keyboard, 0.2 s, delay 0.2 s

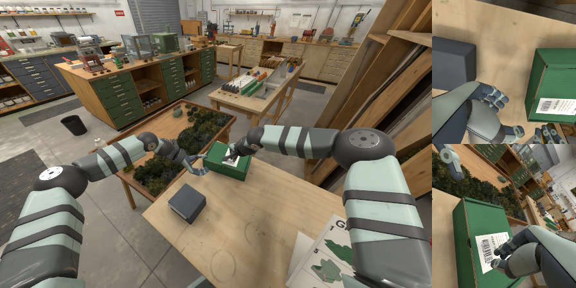R 83 526 459, 1 100 0, -21 0 98, 7, tips 12 30 104, 17 48 107, 3 52 106, -11 53 103. L -48 514 421, 92 20 34, 2 -89 45, 44, tips 13 -11 104, 18 -68 105, 3 -68 105, -11 -68 102. Base. Head 0 43. Camera 663, 0 68 73, 100 0 0

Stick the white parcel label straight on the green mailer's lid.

R> d14 r13 s16 z37 index 0 1 0
